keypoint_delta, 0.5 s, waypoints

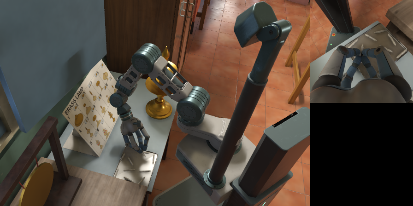R 16 1163 820, 43 73 -53, -87 49 -4, 9, tips 0 -17 157, 16 0 157, 0 11 155, -10 0 155. Base. Camera 1217, 5 72 69, 100 -7 0

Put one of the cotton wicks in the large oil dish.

R480391645462549549466536554t500500500i500500500m500496498r505500497 B500500500
